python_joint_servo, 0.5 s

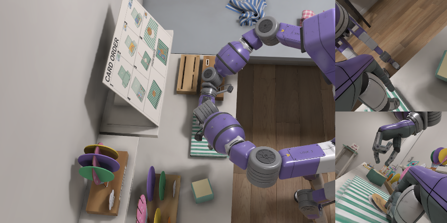R joints 105 36 -106 72 7 42 63, 565 -12 31, 9 64 -76, 12 76 64, 0, tips 22 44 80, 18 44 123, 6 44 74, -10 40 66. L joints 134 25 -111 84 -64 89 44, 518 106 101, 33 -5 -94, 93 -16 33, 6, tips 15 -31 124, 15 -61 125, 6 -44 74, -10 -40 66. Torso joints 366. Base. Camera 475 878 1596, 14 -52 -84, -99 -11 -9
right.servo_j([1.839, 0.631, -1.848, 1.256, 0.114, 0.740, 1.104])
right.gripper.move(0.000)
right.move_thumb(0.022, 0.044, 0.080)
right.move_index(0.018, 0.044, 0.123)
right.move_middle(0.006, 0.044, 0.074)
right.move_ring(-0.010, 0.040, 0.066)
left.servo_j([2.331, 0.437, -1.935, 1.472, -1.123, 1.550, 0.772])
left.gripper.move(0.006)
left.move_thumb(0.015, -0.031, 0.124)
left.move_index(0.015, -0.061, 0.125)
left.move_middle(0.006, -0.044, 0.074)
left.move_ring(-0.010, -0.040, 0.066)
torso.move(0.366)
base.move(0.000, 0.000, 0.000)

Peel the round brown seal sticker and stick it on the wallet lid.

right.servo_j([1.933, 0.675, -1.906, 1.296, 0.070, 0.739, 1.190])
right.move_index(0.018, 0.044, 0.124)
left.servo_j([2.341, 0.475, -1.932, 1.437, -1.097, 1.656, 0.644])
left.gripper.move(0.007)
left.move_index(0.014, -0.062, 0.126)
left.move_ring(-0.010, -0.040, 0.065)
